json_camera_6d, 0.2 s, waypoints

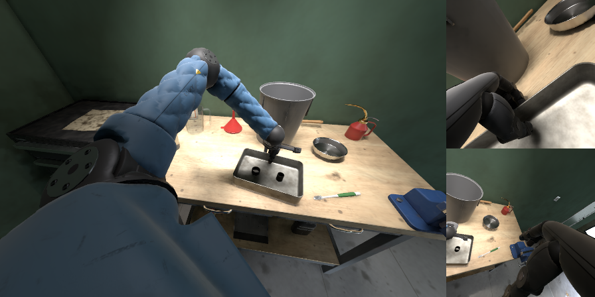R 225 -123 84, 0 76 65, 81 -38 45, 96, tips 17 -13 122, 29 106 124, 6 107 125, -18 107 121. L 224 43 695, 0 76 66, -38 61 -70, 29, tips 17 -24 124, 26 -69 125, 6 -70 124, -15 -70 121. Camera 511, 0 -76 -65
{"right": {"position": [0.225, -0.123, 0.084], "rotation": [-0.591, -0.524, 0.613, 0.807, -0.385, 0.449], "gripper": 0.096, "thumb": [0.017, -0.013, 0.122], "index": [0.029, 0.106, 0.124], "middle": [0.006, 0.107, 0.125], "ring": [-0.018, 0.107, 0.121]}, "left": {"position": [0.224, 0.043, 0.695], "rotation": [0.924, 0.250, -0.288, -0.381, 0.605, -0.699], "gripper": 0.029, "thumb": [0.017, -0.024, 0.124], "index": [0.026, -0.069, 0.125], "middle": [0.006, -0.070, 0.124], "ring": [-0.015, -0.070, 0.121]}}

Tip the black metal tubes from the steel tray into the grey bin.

{"right": {"position": [0.225, -0.123, 0.084], "rotation": [-0.591, -0.525, 0.612, 0.807, -0.386, 0.448], "gripper": 0.096, "thumb": [0.017, -0.013, 0.122], "index": [0.029, 0.106, 0.124], "middle": [0.006, 0.107, 0.125], "ring": [-0.018, 0.107, 0.121]}, "left": {"position": [0.225, 0.043, 0.695], "rotation": [0.924, 0.250, -0.288, -0.381, 0.605, -0.699], "gripper": 0.012, "thumb": [0.018, -0.034, 0.124], "index": [0.025, -0.060, 0.123], "middle": [0.006, -0.060, 0.122], "ring": [-0.014, -0.060, 0.120]}}
